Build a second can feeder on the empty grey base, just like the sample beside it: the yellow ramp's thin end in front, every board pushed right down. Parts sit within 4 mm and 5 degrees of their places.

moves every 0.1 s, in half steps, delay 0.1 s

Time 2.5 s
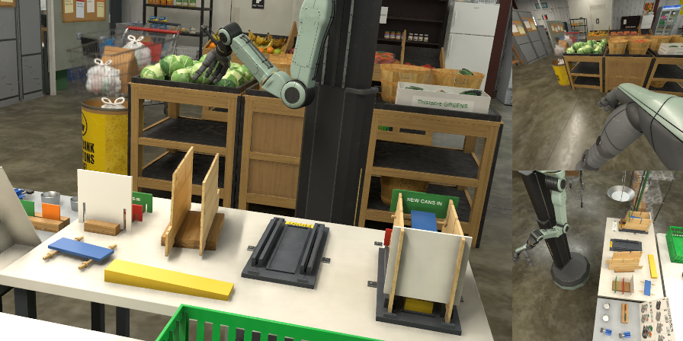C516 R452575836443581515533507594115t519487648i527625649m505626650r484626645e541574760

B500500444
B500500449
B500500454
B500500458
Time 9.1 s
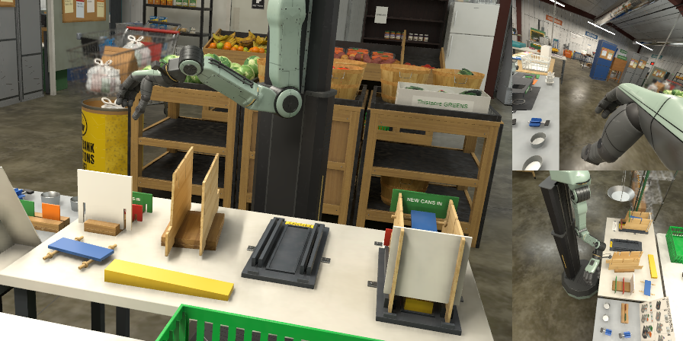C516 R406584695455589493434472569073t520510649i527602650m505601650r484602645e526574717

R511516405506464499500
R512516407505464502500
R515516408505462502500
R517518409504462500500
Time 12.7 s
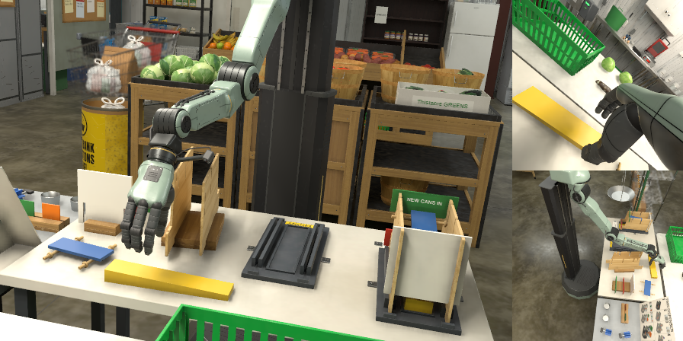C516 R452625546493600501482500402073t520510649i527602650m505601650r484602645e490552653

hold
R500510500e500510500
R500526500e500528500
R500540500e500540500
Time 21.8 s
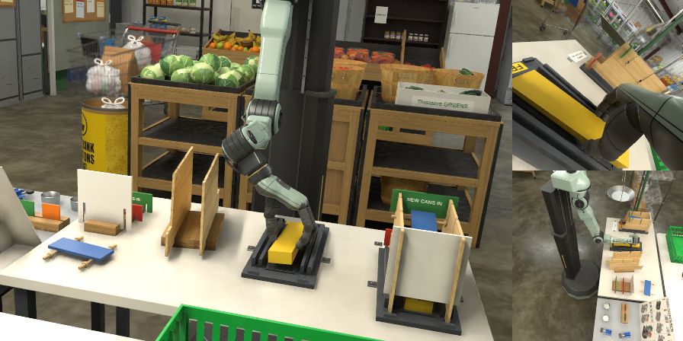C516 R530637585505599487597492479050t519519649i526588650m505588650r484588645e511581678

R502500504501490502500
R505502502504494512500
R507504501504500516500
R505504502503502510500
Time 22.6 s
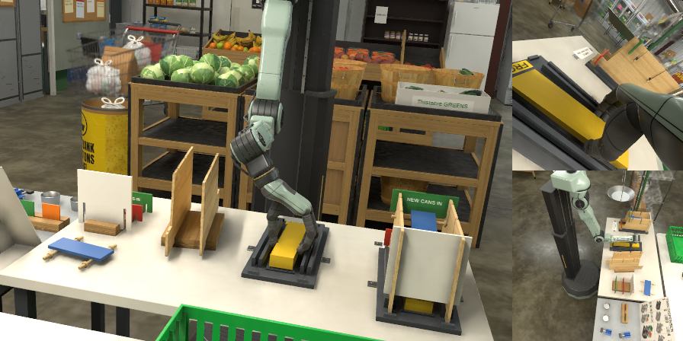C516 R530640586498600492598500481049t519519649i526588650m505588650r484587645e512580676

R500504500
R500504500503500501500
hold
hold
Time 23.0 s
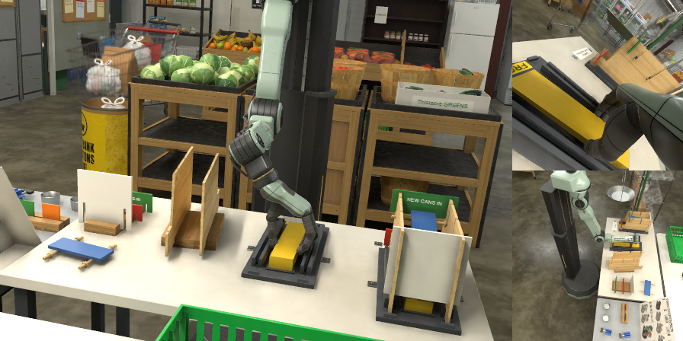C516 R530640585499600493598500481049t519519649i526588650m505587649r484587645e512580675

Rt500525496i500487498m500493498r500497499
R501502502t500504500i500498500m500499500r500499500
Rt500499500i500501500m500501500r500501500
hold
Rt500499500i500501500m500502500r500501500
Ri500501500r500501500
R501498502t500495500i500504500m500506501r500505500
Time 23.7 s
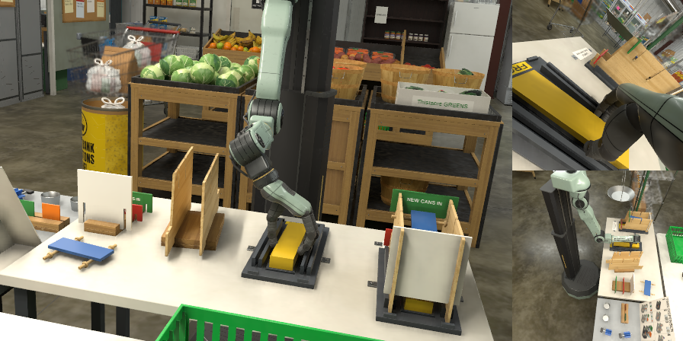C516 R530640585499600493598500480052t519518649i526589650m505588649r484589645e512580675

R501494502t500494500i500507500m500509501r500508500
R500488500i501508500m501510501r500506500
R500482500t501495500i501509500m501510501
R500478500i501507500
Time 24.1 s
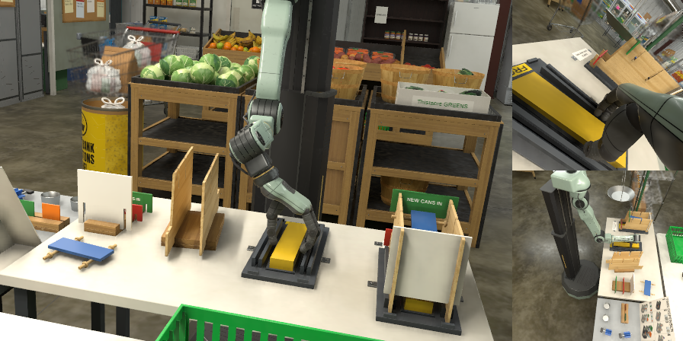C516 R530638586499600493598500480062t519515649i527595650m505596650r484596645e512580676

R500478500t501501500i500502500m500499500
R500482500t500503500i500497500m500496500
R500486500
Ri500497500
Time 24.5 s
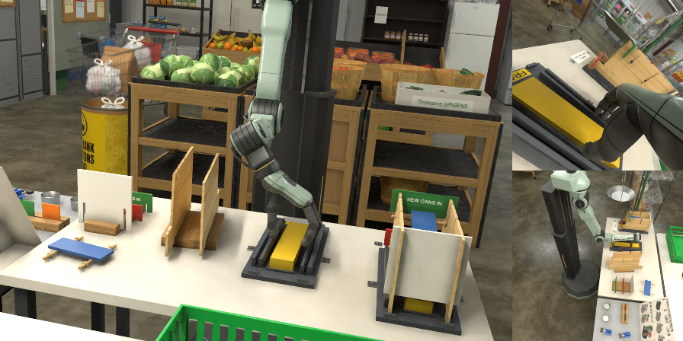C516 R530634586498600493598500480063t520515649i527597650m506597650r484596645e512580676

hold
hold
R500490500
R500480500
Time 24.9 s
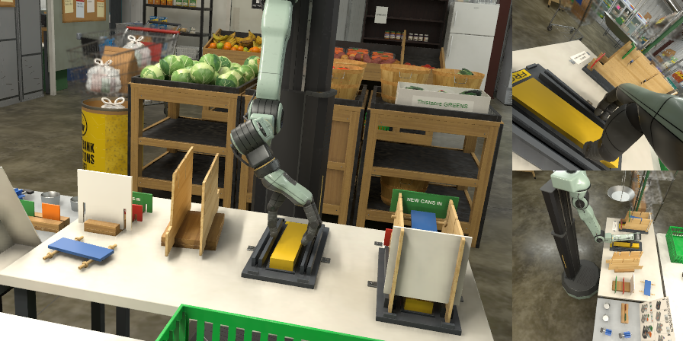C516 R530633586498600494598500480061t520516649i527596650m506596650r484596645e512580675

R500474500
R500472500
R500476500
R500484500
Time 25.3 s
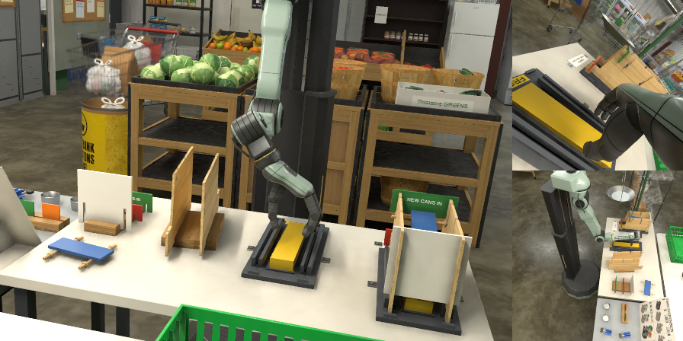C516 R530627586498600493598500480060t520516649i527596650m506596650r484596645e512580675

R500492500
hold
hold
hold
B493500500
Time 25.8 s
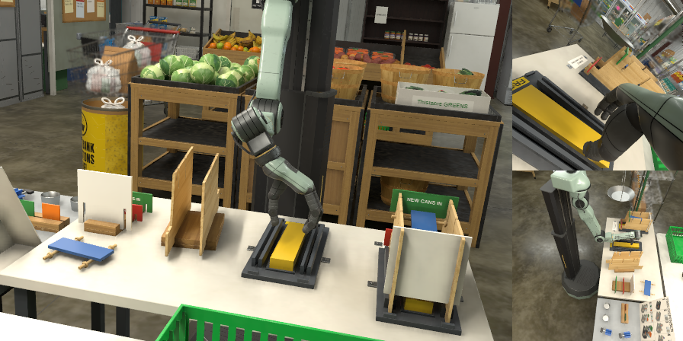C516 R530626586498600493598500480060t520516649i527596650m506596650r484596645e512579675

B481500500
B469500500
B459500500
B452500500
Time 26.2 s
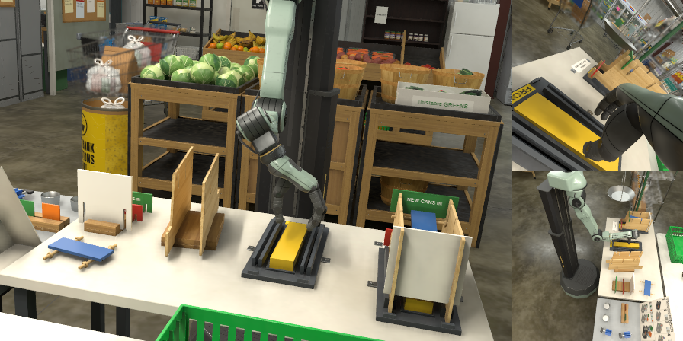C516 R535626594498600494598500480060t520516649i527596650m506596650r484596645e515579681

B449500500
B449500500
B452500500
B458500501
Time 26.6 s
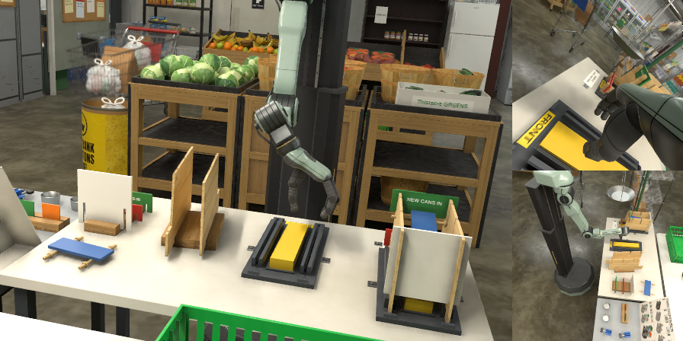C516 R545626615498600493598500480060t520516649i527596650m506596650r484596645e525579701

B468500501
B480500500
hold
hold
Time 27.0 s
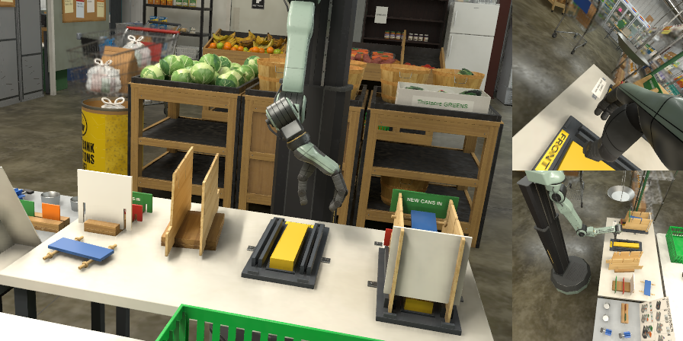C516 R551626626498600493598501481060t520516649i527596650m506596650r484596645e532580714

hold
hold
hold
R497496504497504499500t500502500i500498500m500497500r500498500
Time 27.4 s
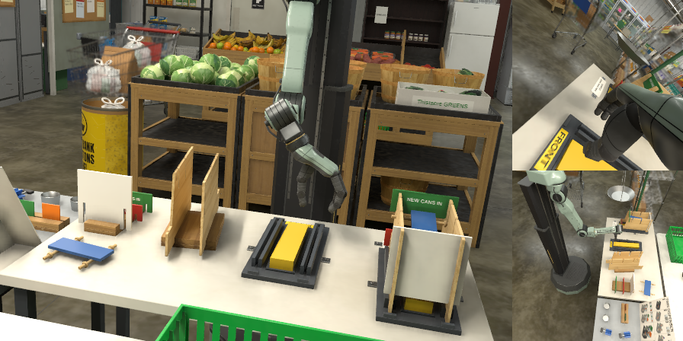C516 R551626625498600494598500481060t520516649i527596650m506596650r484596645e532579714

R492494502495510498500t500505500i500494500m500494500r500494500
R487492504491516500500t500508500i500491500m500491500r500491500
R483490506488520499500t500510500i500490500m500490500r500490500
R480488510487524495500t500511500i500490500r500489500
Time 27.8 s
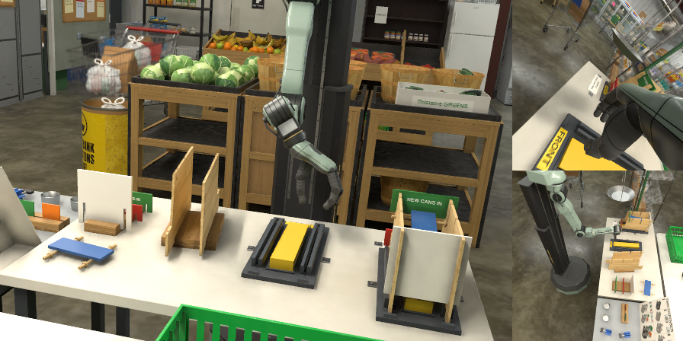C516 R549625626498599489596499472047t520522649i527588650m506588650r484589646e532581718

R477484512484530495500t500509500i500495500m500494500r500495500
R474482511484532495500t500503500i500496500m499495500r500496500
R471482510484532495500t500499500i500499500m499499500
R472484507483532493500t500506498i500495499m500498499
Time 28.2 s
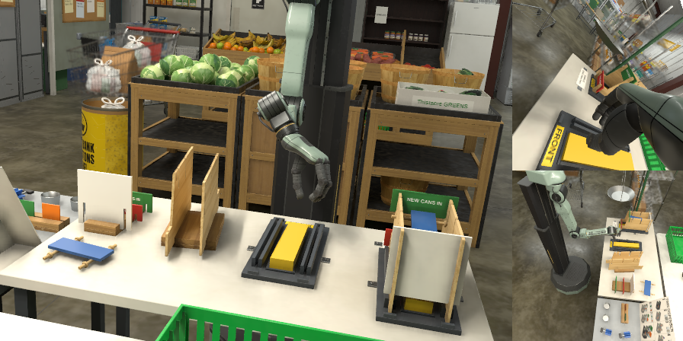C516 R543621627498597478587490451030t520531649i527581650m505580650r484581646e533585731

R472484507485532492500t500501500i500499500m500499500
R473482509487534491500t500503500i500499500m500498500
R472482507487534491500t500508498i500496499m500497499
R471482505488532490500t499500500i500501500m500501500
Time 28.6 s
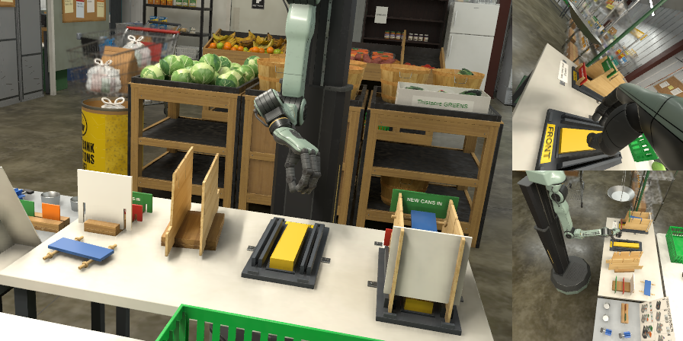C516 R537617629498594467570478432026t520534648i527578650m505579650r484580646e535586744

R471482505490534489500m500501500
R472480503490534489500t500495501i500503501
R472480503490534489500
R471480501492534488500
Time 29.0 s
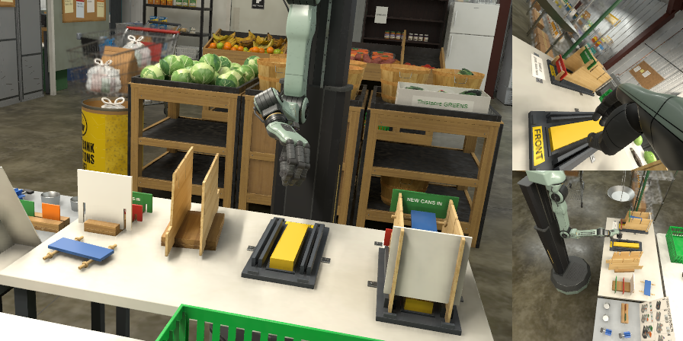C516 R531612629497592461548467419027t519534648i527579650m505579650r484580646e538587753

R471480501492534488500
R470480499492534488500
R472480498494534487500
R472478498494534487500
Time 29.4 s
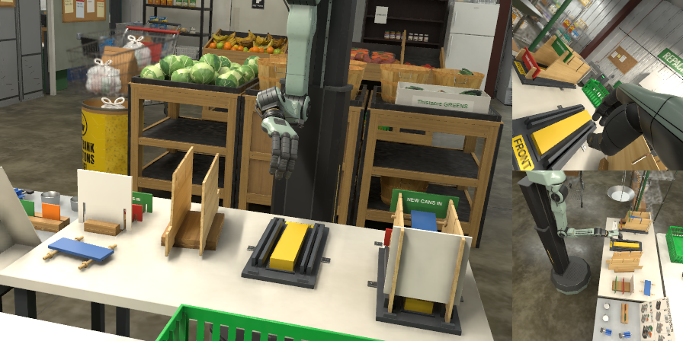C516 R524607629495590457522459412027t520533648i527579650m505579650r484580646e540586759

R472480498496534487500
R471480496496534487500
R469480495494534487500
R470480497496534487500
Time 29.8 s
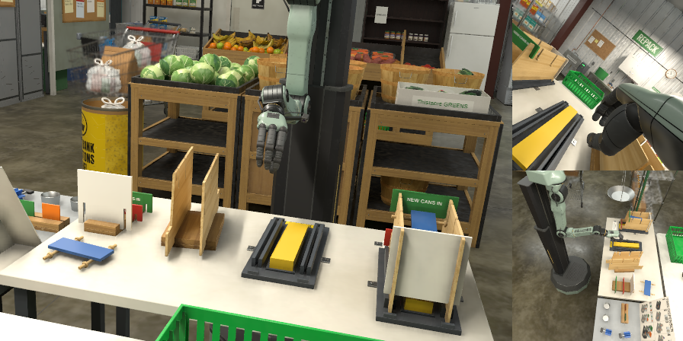C516 R517602628493589455493454411027t520533648i527579650m505579650r484580646e540586762

R471480496496534487500
R470480495496534487500
R469480495496534487500
R469480495495534485500
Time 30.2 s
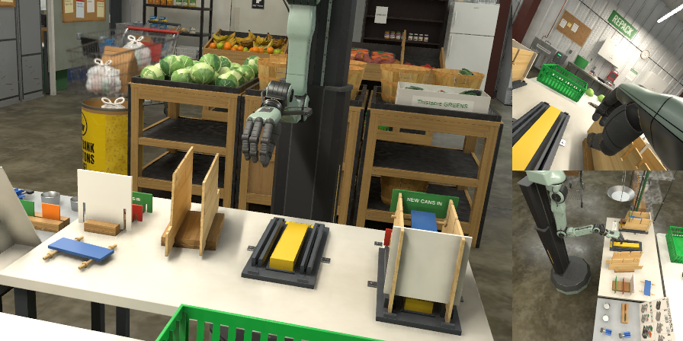C516 R510598627492588454466454418027t520533648i527579650m505579650r484580646e539586761

R469480495496534484500
R467482496496532484500
R467482496496532484500
R466482495496534484500
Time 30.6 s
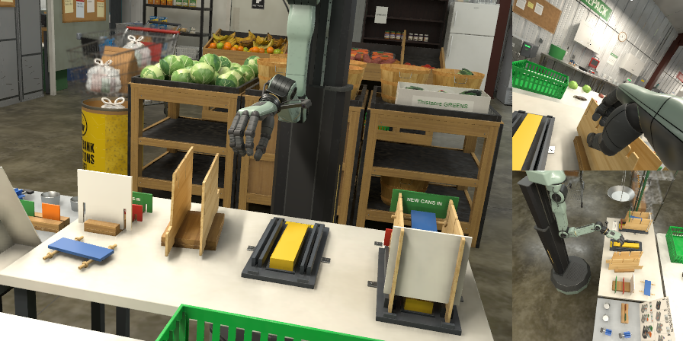C516 R503594627491588453440457432027t520533648i527579650m505579650r484580646e538587757

R466482495496534484500
R465484497496532484500
R462486496496532484500
R461488497496532482500
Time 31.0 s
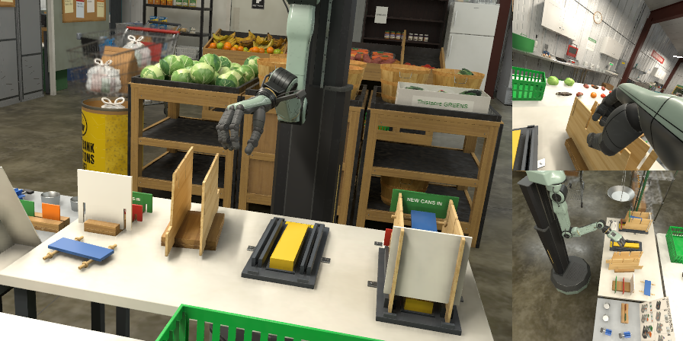C516 R495590626491587452420465451027t520533648i527579650m505579650r484580646e537587750

R462490499497530481500
R463490498497530481500
R463490498496530479500
R464494500497526481500
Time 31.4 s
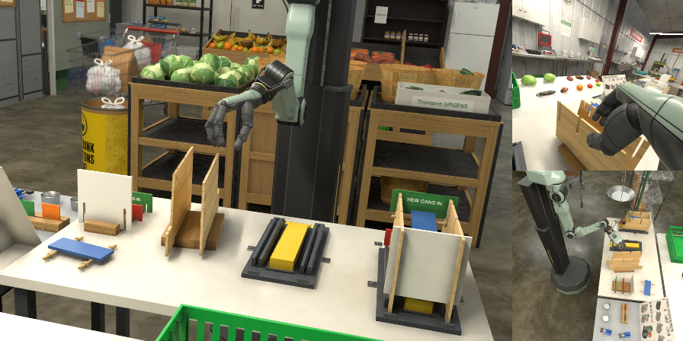C516 R487588625493587451406477473027t520533648i527579650m505579650r484580646e535586741

R469498500498520483500
R476504501497516486500
R483508502499514489500
R489514501499508494500
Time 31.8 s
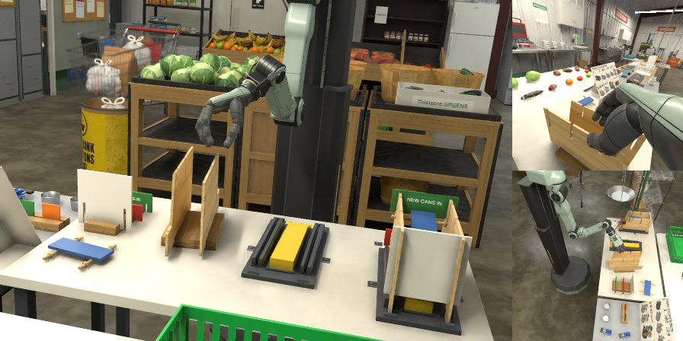C516 R481588625497587450401489488027t520533648i527579650m505579650r484580646e532585734

R494518501498504496500
R498514501
hold
hold
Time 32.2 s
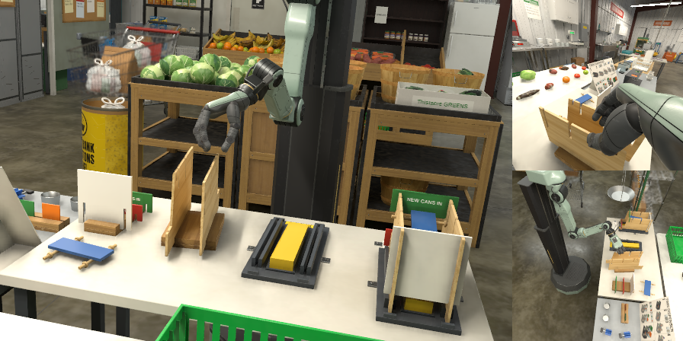C516 R479591625497586449401492491027t520533648i527579650m505579650r484580646e532585734

R499510494502500499500
R500524487
R501536479
R499546476
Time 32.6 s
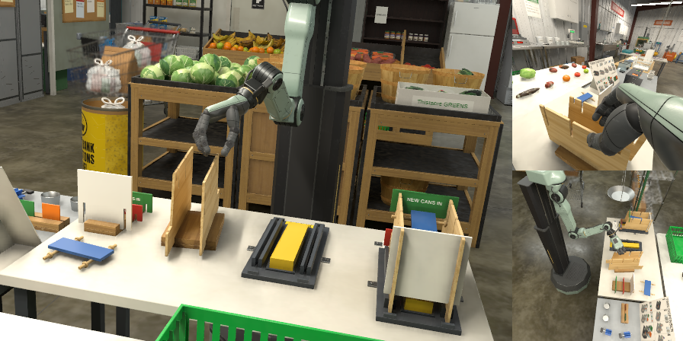C516 R479594623498587450401492491027t520533648i527579650m505579650r484580646e532585734

R497550472
R500548473
R500540478
R499532480
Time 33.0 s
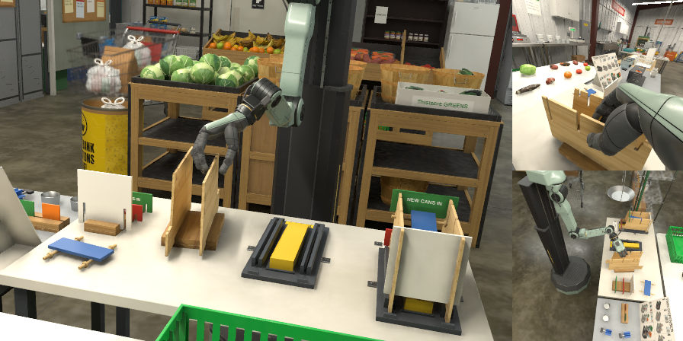C516 R479605617498587450401492491027t520533648i527579650m505579650r484580646e532585732

R499524485
R500518491
R500508496
hold
